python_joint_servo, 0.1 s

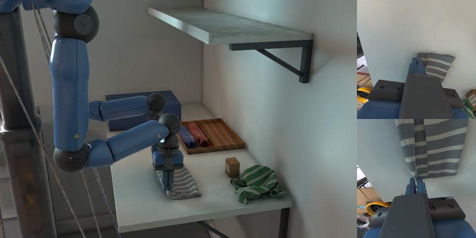R joints -14 -14 115 1 -104 -71, 325 -149 50, -5 0 -100, 100 -7 -5, 8. L joints -25 -8 110 1 -104 111, 343 87 50, -5 0 -100, 100 -8 -5, 3. Torso joints 746. Base. Camera 38 -1222 709, 28 89 -35, 95 -30 -1
right.servo_j([-0.251, -0.248, 2.007, 0.015, -1.812, -1.243])
right.gripper.move(0.008)
left.servo_j([-0.442, -0.143, 1.913, 0.019, -1.817, 1.938])
left.gripper.move(0.003)
torso.move(0.746)
base.move(0.000, 0.000, 0.000)

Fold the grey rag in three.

right.servo_j([-0.218, -0.177, 1.963, 0.026, -1.873, -1.272])
right.gripper.move(0.007)
left.servo_j([-0.415, -0.069, 1.856, 0.029, -1.877, 1.914])
left.gripper.move(0.000)
